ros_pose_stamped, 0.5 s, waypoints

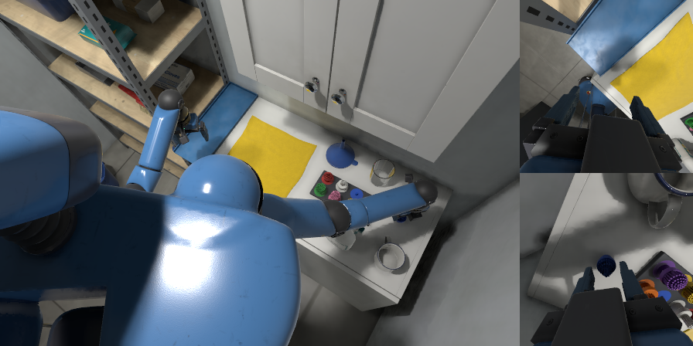R 228 -716 50, 0 0 -100, -15 99 0, 48. L 536 12 211, 0 0 -100, 0 -100 0, 94. Base. Camera -108 -325 1246, 42 8 -91, -5 -99 -11
right_pose: {position: {x: 0.2280, y: -0.7160, z: 0.0503}, orientation: {x: -0.075, y: 0.997, z: 0.002, w: 0.001}}
right_gripper: {position: 0.0480}
left_pose: {position: {x: 0.5363, y: 0.0119, z: 0.2105}, orientation: {x: 1.000, y: 0.000, z: 0.000, w: 0.000}}
left_gripper: {position: 0.0940}
base: {forward: 0.0000, left: 0.0000, turn_left: 0.000}

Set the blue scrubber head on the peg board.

right_pose: {position: {x: 0.2282, y: -0.7167, z: 0.0257}, orientation: {x: -0.075, y: 0.997, z: 0.003, w: 0.000}}
left_pose: {position: {x: 0.5365, y: 0.0112, z: 0.2104}, orientation: {x: 1.000, y: 0.000, z: 0.000, w: 0.000}}
base: {forward: 0.0001, left: 0.0001, turn_left: 0.000}
